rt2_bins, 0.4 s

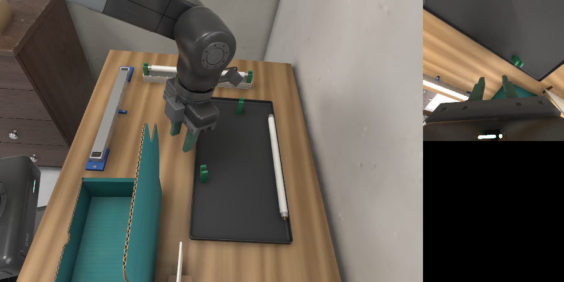R 522 16 100, -19 -3 -98, 36 -93 -4, 38. Camera 462 -330 567, 20 56 -80, 97 -25 7

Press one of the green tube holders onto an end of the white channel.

0 157 94 129 119 135 78 166
